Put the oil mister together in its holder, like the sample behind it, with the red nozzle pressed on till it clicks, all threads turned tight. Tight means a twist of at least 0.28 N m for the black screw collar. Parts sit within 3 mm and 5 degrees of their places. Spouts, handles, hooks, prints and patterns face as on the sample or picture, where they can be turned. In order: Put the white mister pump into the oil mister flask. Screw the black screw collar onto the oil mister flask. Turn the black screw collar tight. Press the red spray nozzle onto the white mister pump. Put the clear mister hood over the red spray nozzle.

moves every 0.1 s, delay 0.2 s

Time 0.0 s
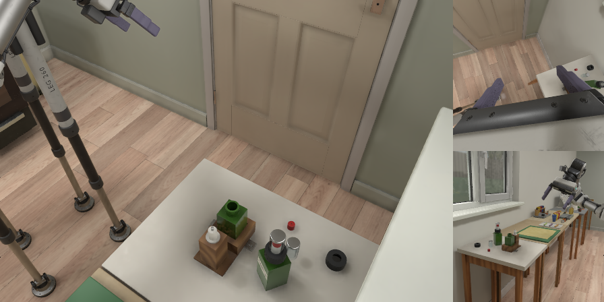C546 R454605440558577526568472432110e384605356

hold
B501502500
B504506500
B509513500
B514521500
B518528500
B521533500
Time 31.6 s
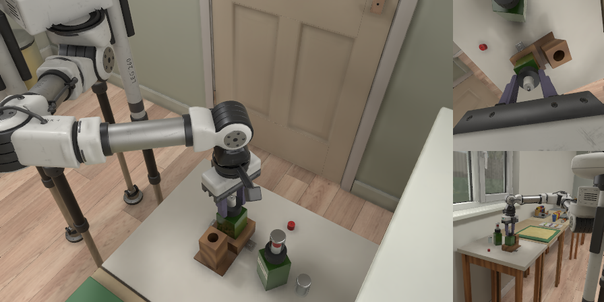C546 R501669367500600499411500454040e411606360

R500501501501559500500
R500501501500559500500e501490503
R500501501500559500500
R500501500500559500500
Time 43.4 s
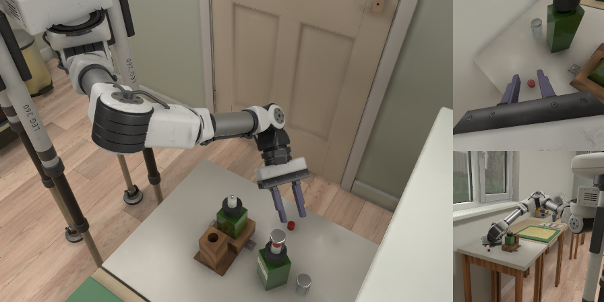C546 R536685370523563426404500471035e456608369

R500517499
R501515499
R501511500
R500507500
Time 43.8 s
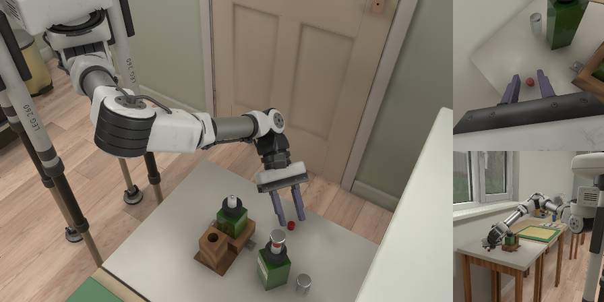C546 R536690370523563426404500471035e457611368

R500503500
hold
hold
R500500501500500500465
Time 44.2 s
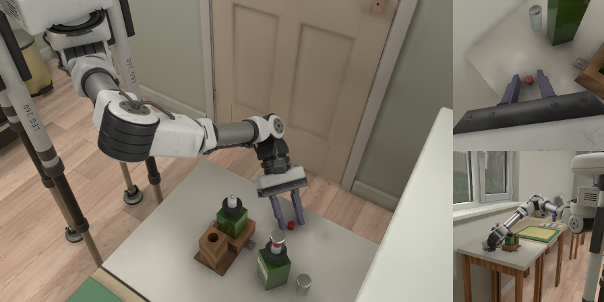C546 R536693370523563426404500471035e457613368

hold
hold
hold
hold
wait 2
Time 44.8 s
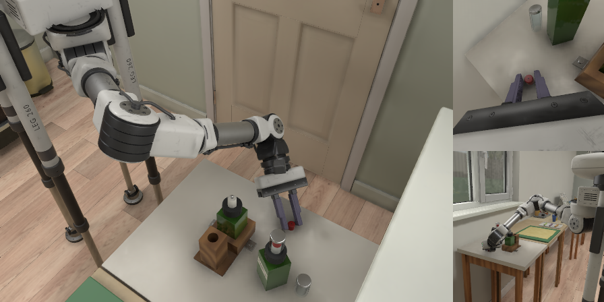C546 R536693370523563426404500471016e457613369

hold
R500498499
R499492500
R498483500
R490473498
R481465496e477471496
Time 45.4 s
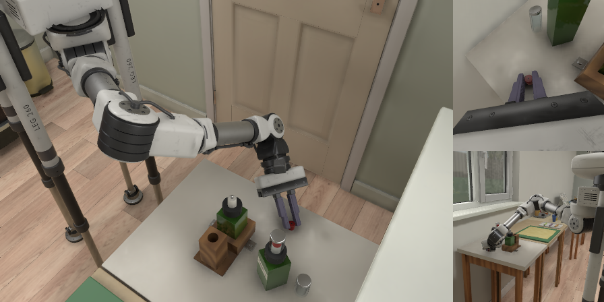C546 R536691370523563426404500470016e456611368

R473459494e469465496
R469457494e461474492
R466457493e455484490
R466458493e453493489
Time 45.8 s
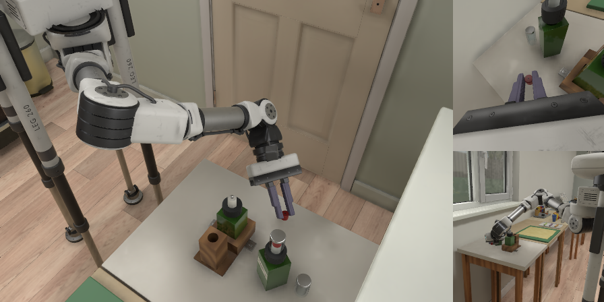C546 R528677369523563426405500470016e445600366

R468460494e456496491
R472465495e462493495
R479473496
R485481496
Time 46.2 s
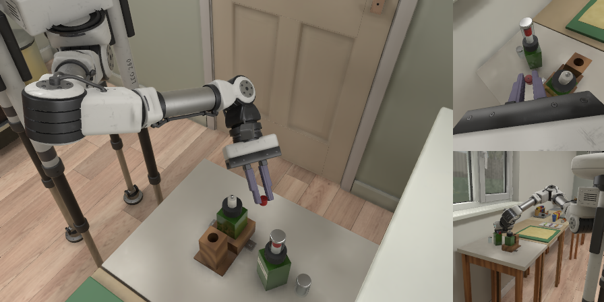C546 R516662367523563426404501470016e430597364

R491488497
R495494499
hold
R500499500
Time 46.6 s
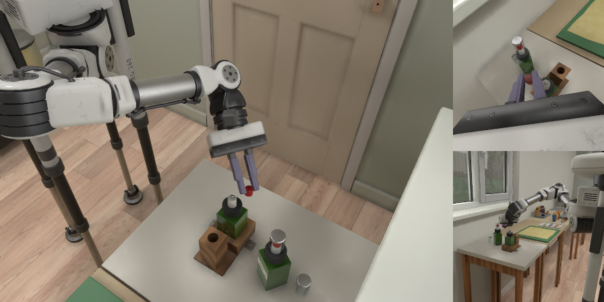C546 R509653365523563426404500471016e421594364

hold
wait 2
R493501500
R485501499
R482501499
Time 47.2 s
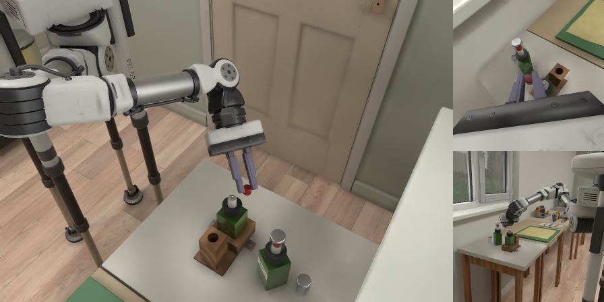C546 R508653365523563426404500471016e420593364

R484501499
R489502499
R494503499
R498504500
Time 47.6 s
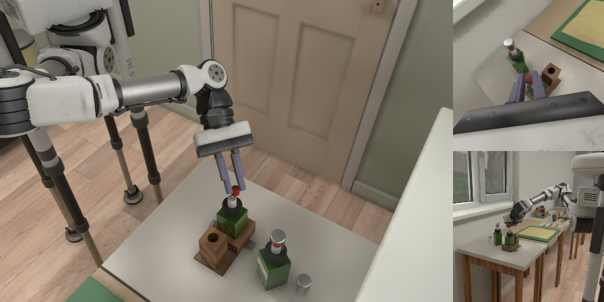C546 R502653365523563426404501471016e413593364

R499505500
R500505500
R500505500500498500500
R501505500500492500500e487512496
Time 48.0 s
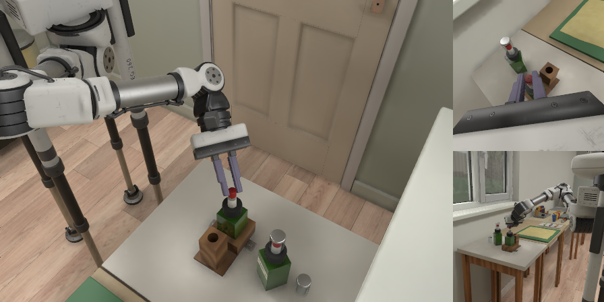C546 R501654365523563426404500471016e413594364

R501506500500485501500e472523493
R501508500501481501500
R501509500501480500500
R501509500501483501500
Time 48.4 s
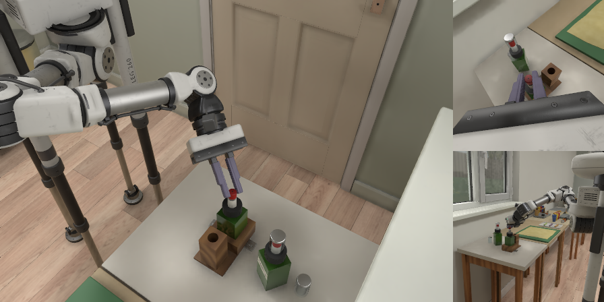C546 R502655365535562430411500455016e405600362

R501508500501489501500
R500508499501501501500
R500508499501512501500
R500508498502518501500
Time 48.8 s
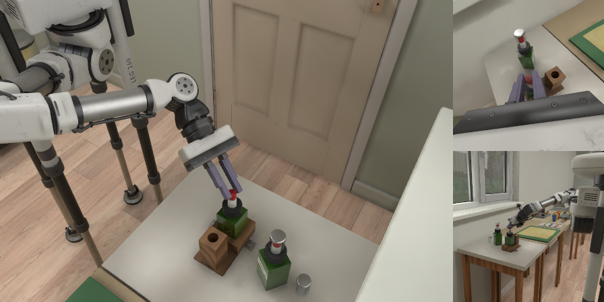C546 R502656365545561435418500443016e397602363

R500507499502518501500
R499507499502516501500
R500507499502513501500
R500507499502508501500
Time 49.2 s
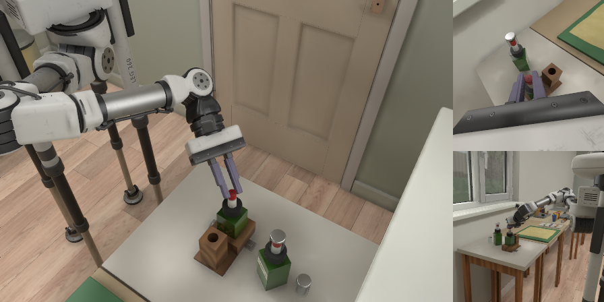C546 R502656365529561426407500463016e410601362

R500507499
hold
hold
R501510499502493501500
R501512499502485501500e472501501
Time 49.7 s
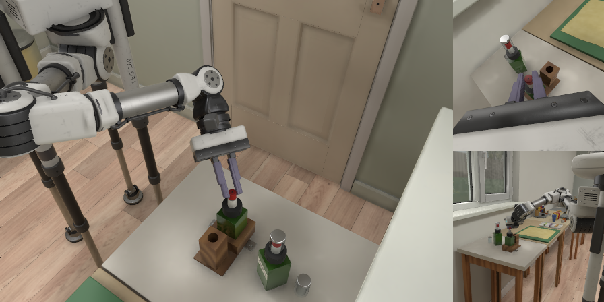C546 R502656365524561425405500470016e414601361

R501512499502480501500
R501509499501482501500
R500509499502495501500
R500509499502509501500
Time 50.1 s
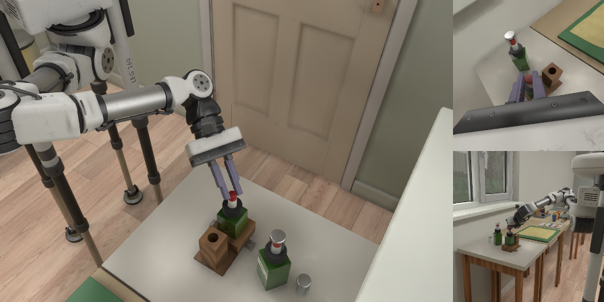C546 R502657365538561431412500452016e402601362

R500509499502518502500
R499508499502519502500
R499508499502513501500
hold
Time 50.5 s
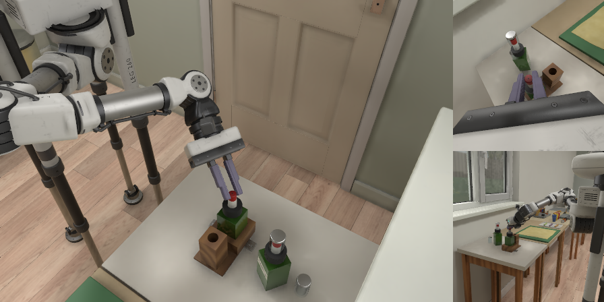C546 R502657365530561427407500463016e411601361

hold
R500508498502501501500
hold
R500506499
R500503500
R500501500502500501512
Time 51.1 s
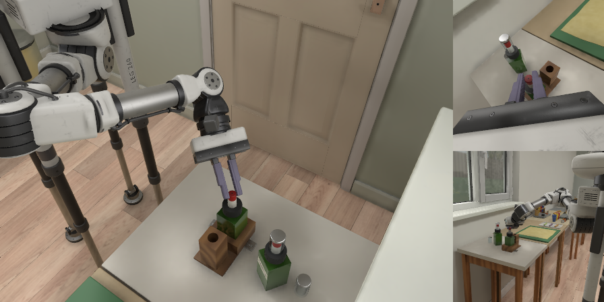C546 R502657365524561425405500470016e414601361

hold
hold
hold
hold
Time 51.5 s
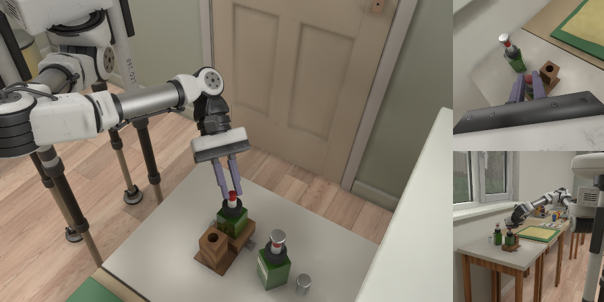C546 R502657365524562425405500470016e413601361

hold
R501496500500500500508
R502490499
R509486495501503500500
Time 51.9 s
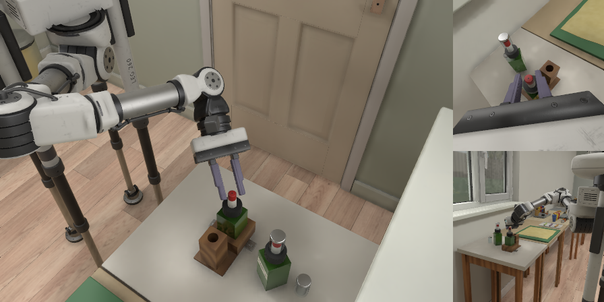C546 R502657365523563426405500470034e413601361

R521486488502507500500
R534489480503512500500
R543493475503516501500
R547495472503519501500
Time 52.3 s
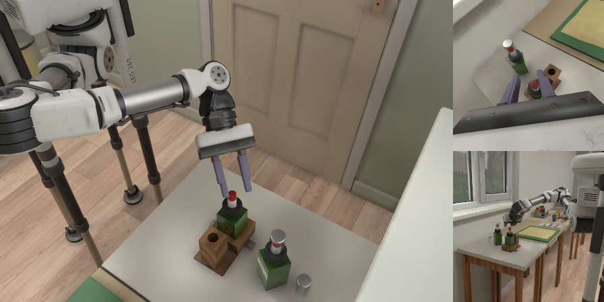C546 R507652362519564426403501476036e421600362

R549495472502520501500
R548500472500521500500
R547507473499520500500
R540520476498520500500e560509525
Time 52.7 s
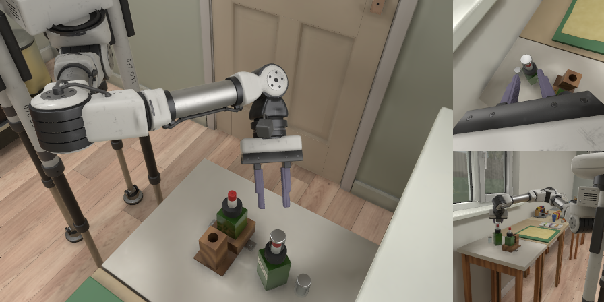C546 R525650350498567426400499502036e444602366

R530535481497520501500e554515526
R518546488495519500500e546517525
R507551494495517500500e536526519
R501544498495513500500e526524514
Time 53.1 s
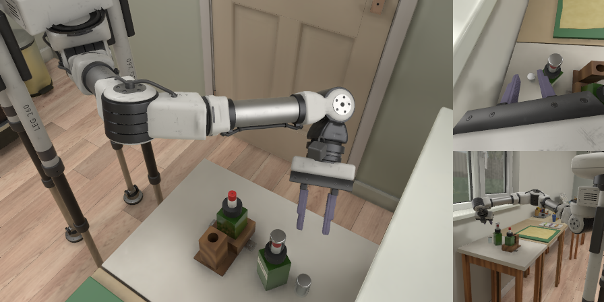C546 R539659342476565428405498530036e466609375

R498535500497509501500e517523509
R499523500498505500500
R499513500
R500506500
